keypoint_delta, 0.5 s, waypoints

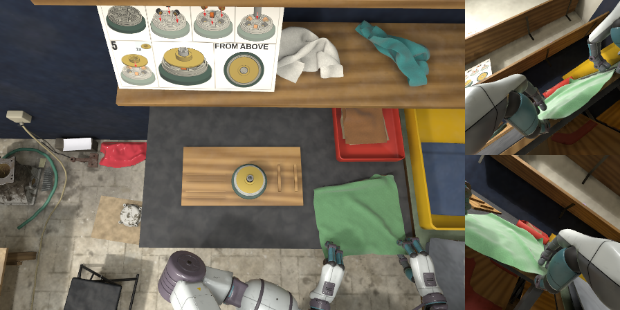R 593 1191 -24, -2 86 51, -2 -51 86, 25, tips 22 34 153, 30 79 155, 6 80 154. L 341 1188 -33, 18 71 68, -18 71 -68, 23, tips 22 -35 153, 30 -79 154, 6 -78 155. Base. Camera 1209, 0 97 26, 100 0 0

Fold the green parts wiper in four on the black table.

R501503495499492513499509485t499509500i500492500m500492500 L499504495502491510497510491t500492500i500508500m500508500 B500500500
